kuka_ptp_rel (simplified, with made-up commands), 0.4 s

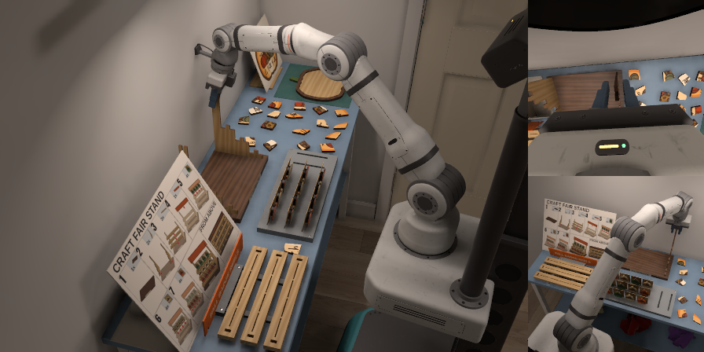R joints 15 42 64 6 60 -25, 756 -165 994, 24 3 -97, 13 -99 0, 25. Torso joints 440. Camera 1 1181 2010, 31 -69 -65, -92 -40 -1

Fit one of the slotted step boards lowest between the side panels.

PTP_REL {A1 0.13, A2 -4.60, A3 0.54, A4 -0.18, A5 4.02, A6 0.31}
GRIP(45.6)
